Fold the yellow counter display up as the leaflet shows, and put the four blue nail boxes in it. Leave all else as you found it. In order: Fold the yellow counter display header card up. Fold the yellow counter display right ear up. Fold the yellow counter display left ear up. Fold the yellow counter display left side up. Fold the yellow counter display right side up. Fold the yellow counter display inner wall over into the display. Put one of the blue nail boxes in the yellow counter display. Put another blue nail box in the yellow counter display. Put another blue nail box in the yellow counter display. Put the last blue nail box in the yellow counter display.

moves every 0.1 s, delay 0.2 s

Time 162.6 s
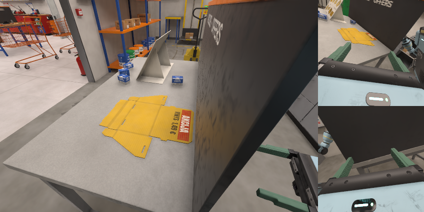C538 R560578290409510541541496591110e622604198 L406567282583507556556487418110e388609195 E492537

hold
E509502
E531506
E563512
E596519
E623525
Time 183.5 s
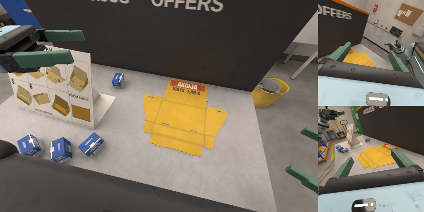C553 R580574275430510570570496571110e613594164 L461533314597507523524487404110e363571255 E512552

L500500502501499500500
L500500504503498501500
L500501506504498501500
L500501508505497501500e502504502
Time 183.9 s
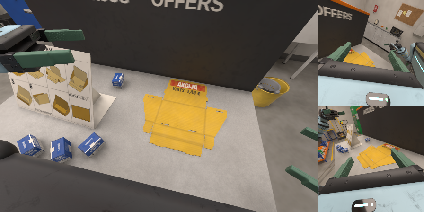C553 R580574275430510570570496571110e613594164 L462533315597507524525489404110e363571255 E512552

L500501510507496501500
L500501512508496501500
L499501514509495501500e503505504
L499501516511494501500e505507505
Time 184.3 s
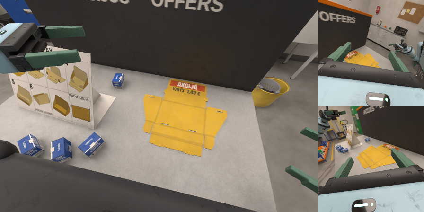C553 R580574275430510570570496571110e612594164 L462533319595506530530499405110e363572256 E512552

L500501517512494502500e504506505
L500500518513493503500e504504506
L500500518515492503500e504504505
L500498519516492503500e505505506
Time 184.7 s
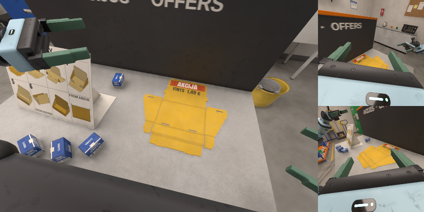C553 R580574275430510570570496571110e613594164 L461533326592503539538516409110e365574259 E512552

L501497519517492504500e506506508
L502497520519492505500e507506509
L502496519520492505500e507506509
L502494518521491505500
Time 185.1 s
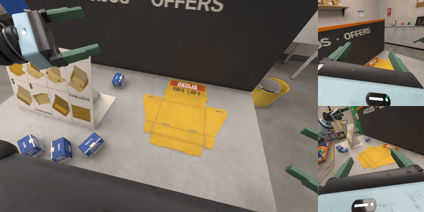C553 R580574275430510570570496571110e612594164 L462533335587496550547541422110e368577262 E512552

L504493517523491506500
L506491515524491507500
L507490514525491508500e509505513
L509489511526492508500e509503513
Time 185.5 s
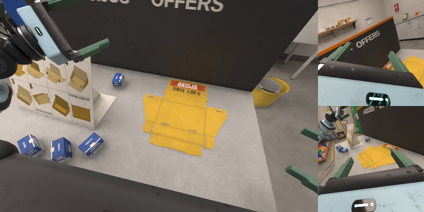C553 R580574275430510570570496571110e612594164 L463529342580485558550568447110e372580267 E512552

L512488508527492508500e510504513
L514486505529492509500e511503514
L517486502530492510500e512503515
L519485498531492510500e512502515
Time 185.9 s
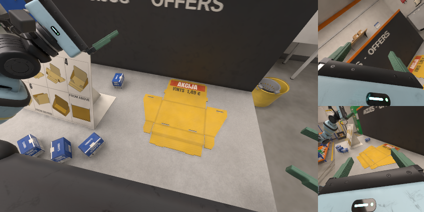C553 R580574275430510570570496571110e613594164 L468524346576471558544589486110e376581273 E512552

L522485493532493510500e512501516
L525486489533494511500e513500516
L528488485534494511500e514498517
L530490481535494511500
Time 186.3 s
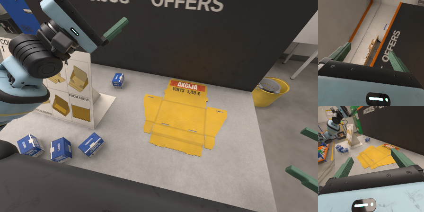C553 R580574275430510570570496571110e613594164 L478518343576457549529589534110e382581280 E512552

L533493477536495512500
L534495473537496512500
L536499470538497511500
L537504468539498511500e515493517
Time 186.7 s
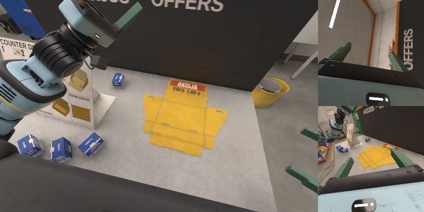C553 R580574275430510570570496571110e612594164 L492514334581449529511561578110e388580287 E512552

L538509465539498512500e515492517
L537514464539499512500e514489516
L536519464540500512500e513488516
L534525465540501511500
